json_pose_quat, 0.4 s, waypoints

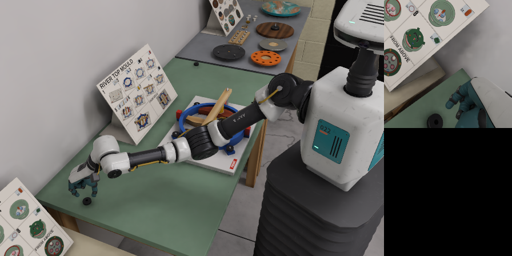R 547 -584 46, 0 1 -100, 73 -68 -1, 26, tips 15 18 124, 15 75 125, 6 43 74, -10 41 66, -21 39 60. Base. Camera 810 276 970, -52 -59 -61, -74 67 -1
{"arm": {"position": [0.547, -0.584, 0.046], "rotation": [0.004, -0.916, -0.401, 0.000], "gripper": 0.026, "thumb": [0.015, 0.018, 0.124], "index": [0.015, 0.075, 0.125], "middle": [0.006, 0.043, 0.074], "ring": [-0.010, 0.041, 0.066], "little": [-0.021, 0.039, 0.060]}, "base": [0.000, 0.000, 0.000]}

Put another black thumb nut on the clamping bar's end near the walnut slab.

{"arm": {"position": [0.547, -0.584, 0.043], "gripper": 0.027, "index": [0.016, 0.075, 0.126], "middle": [0.006, 0.043, 0.073]}}
